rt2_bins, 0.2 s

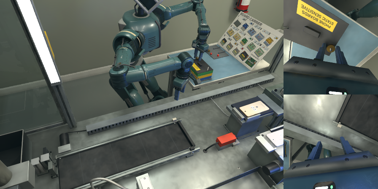R 401 -323 159, 0 -1 -100, -14 -99 1, 60. L 386 182 73, 0 0 -100, -86 51 0, 32. Base. Camera 555 -1099 894, -31 65 -69, 90 43 -1

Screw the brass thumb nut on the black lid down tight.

0 128 128 128 128 128 128 116 128 128 128 128 128 189 182 128 128 128
